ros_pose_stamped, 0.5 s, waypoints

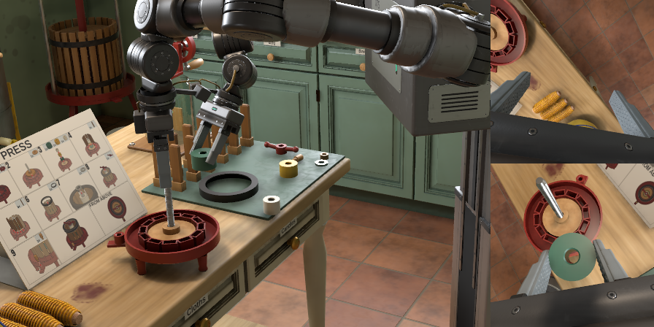R 509 -192 210, 49 29 -82, 50 -86 0, 56. L 595 152 330, 0 0 -100, 0 100 0, 110. Base. Camera 573 1552 916, -8 -92 -39, -99 12 -6
right_pose: {position: {x: 0.5085, y: -0.1918, z: 0.2101}, orientation: {x: -0.921, y: -0.248, z: -0.289, w: 0.080}}
right_gripper: {position: 0.0564}
left_pose: {position: {x: 0.5946, y: 0.1516, z: 0.3305}, orientation: {x: 0.000, y: -1.000, z: 0.000, w: 0.000}}
left_gripper: {position: 0.1100}
base: {forward: 0.0000, left: 0.0000, turn_left: 0.000}

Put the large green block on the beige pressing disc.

right_pose: {position: {x: 0.5942, y: -0.1114, z: 0.2560}, orientation: {x: -0.921, y: -0.246, z: -0.290, w: 0.079}}
right_gripper: {position: 0.0467}
left_pose: {position: {x: 0.5942, y: 0.1517, z: 0.3308}, orientation: {x: 0.000, y: -1.000, z: 0.000, w: 0.000}}
